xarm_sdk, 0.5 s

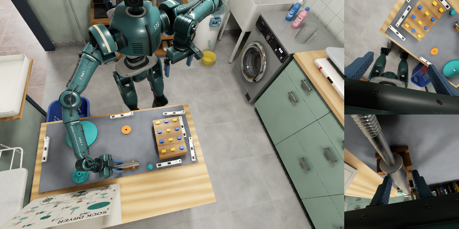R 523 -445 35, 27 59 -76, -91 41 0, 43. L 415 -21 463, 0 0 -100, 0 -100 0, 110. Base. Camera 837 -418 1070, -35 34 -87, 59 80 7
right.set_servo_cartesian([523.4, -445.4, 34.5, -179.8, 40.6, -113.8])
right.set_gripper_position(332)
left.set_servo_cartesian([415.5, -20.9, 463.2, -180.0, 0.0, 0.0])
left.set_gripper_position(850)
base.move(0.0, 0.0, 0.0)

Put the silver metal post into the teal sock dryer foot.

right.set_servo_cartesian([523.6, -445.9, 35.2, -179.8, 40.6, -114.3])
right.set_gripper_position(0)
base.move(0.1, -0.1, 0.0)
